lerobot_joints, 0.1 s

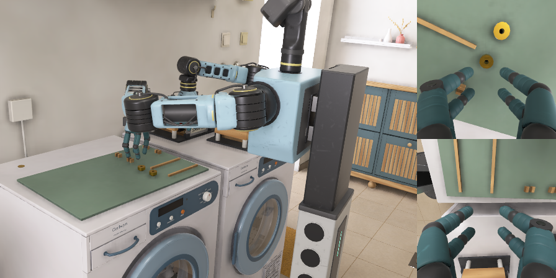R joints 84 32 -78 99 -93 100 -107, 464 -94 996, -1 0 -100, 99 -12 -1, 37, tips 18 -27 131, 19 26 131, -19 26 131, -19 -26 131. L joints 81 24 -84 76 -99 91 158, 542 100 923, 0 0 -100, -27 96 0, 37, tips 18 27 131, 19 -26 131, -19 -27 131, -19 26 131. Torso joints 696. Base. Camera -345 1144 1420, 47 -83 -30, -86 -51 6
{"right_j1.pos": 84.4, "right_j2.pos": 31.9, "right_j3.pos": -77.6, "right_j4.pos": 99.3, "right_j5.pos": -93.1, "right_j6.pos": 100.2, "right_j7.pos": -106.7, "right_grip.pos": 33, "right_thumb_x.pos": 18.4, "right_thumb_y.pos": -26.8, "right_thumb_z.pos": 131.2, "right_index_x.pos": 18.6, "right_index_y.pos": 26.2, "right_index_z.pos": 130.6, "right_middle_x.pos": -18.6, "right_middle_y.pos": 25.8, "right_middle_z.pos": 130.8, "right_ring_x.pos": -18.6, "right_ring_y.pos": -26.3, "right_ring_z.pos": 130.9, "left_j1.pos": 81.0, "left_j2.pos": 23.9, "left_j3.pos": -83.8, "left_j4.pos": 76.2, "left_j5.pos": -98.7, "left_j6.pos": 90.7, "left_j7.pos": 157.7, "left_grip.pos": 33, "left_thumb_x.pos": 18.3, "left_thumb_y.pos": 26.6, "left_thumb_z.pos": 130.7, "left_index_x.pos": 18.6, "left_index_y.pos": -26.3, "left_index_z.pos": 130.5, "left_middle_x.pos": -18.6, "left_middle_y.pos": -26.5, "left_middle_z.pos": 130.8, "left_ring_x.pos": -18.6, "left_ring_y.pos": 26.2, "left_ring_z.pos": 130.8, "t1.pos": 696.4, "forward.pos": 0.0, "left.pos": 0.0, "turn_left.pos": 0.0}

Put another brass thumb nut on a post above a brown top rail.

{"right_j1.pos": 84.4, "right_j2.pos": 31.9, "right_j3.pos": -77.6, "right_j4.pos": 99.3, "right_j5.pos": -93.1, "right_j6.pos": 100.2, "right_j7.pos": -106.7, "right_grip.pos": 33, "right_thumb_x.pos": 18.4, "right_thumb_y.pos": -26.9, "right_thumb_z.pos": 131.2, "right_index_x.pos": 18.6, "right_index_y.pos": 25.9, "right_index_z.pos": 130.6, "right_middle_x.pos": -18.6, "right_middle_y.pos": 26.1, "right_middle_z.pos": 130.8, "right_ring_x.pos": -18.6, "right_ring_y.pos": -26.2, "right_ring_z.pos": 130.9, "left_j1.pos": 78.7, "left_j2.pos": 23.5, "left_j3.pos": -84.9, "left_j4.pos": 75.2, "left_j5.pos": -100.2, "left_j6.pos": 88.0, "left_j7.pos": 157.6, "left_grip.pos": 33, "left_thumb_x.pos": 18.3, "left_thumb_y.pos": 26.7, "left_thumb_z.pos": 130.7, "left_index_x.pos": 18.6, "left_index_y.pos": -26.0, "left_index_z.pos": 130.5, "left_middle_x.pos": -18.6, "left_middle_y.pos": -26.7, "left_middle_z.pos": 130.8, "left_ring_x.pos": -18.6, "left_ring_y.pos": 25.6, "left_ring_z.pos": 130.8, "t1.pos": 696.4, "forward.pos": 0.0, "left.pos": 0.0, "turn_left.pos": 0.0}
